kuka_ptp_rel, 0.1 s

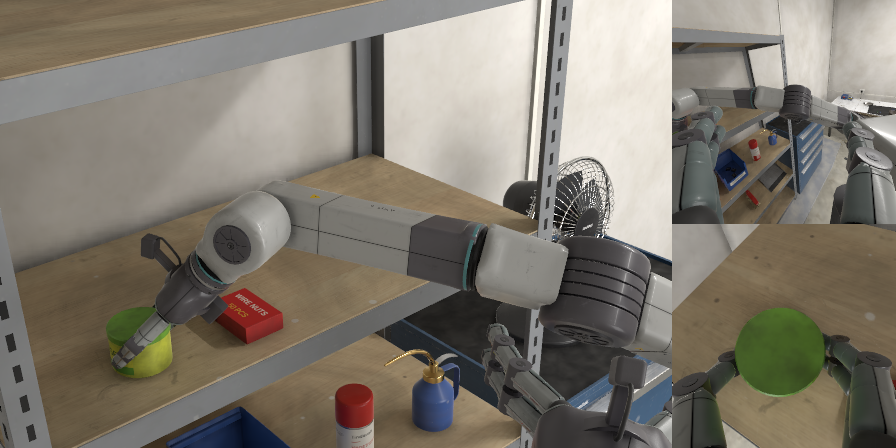R joints 127 -18 133 48 48 51 -94, 831 -243 1438, 66 -17 -73, -25 -97 0, 67, tips 0 -46 146, 12 38 146, -12 39 147. L joints 69 32 -16 105 -58 73 -117, 350 81 1640, -8 -99 -7, -99 9 -15, 126, tips 0 75 145, 12 -74 147, -12 -74 147. Torso joints 416. Camera 480 660 2048, 10 -89 -44, -99 -10 -3

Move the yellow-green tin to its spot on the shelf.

R: PTP_REL {A1 0.13, A2 -0.03, A3 0.13, A4 0.35, A5 0.03, A6 -0.17, A7 -0.22}
R: GRIP(52.8)
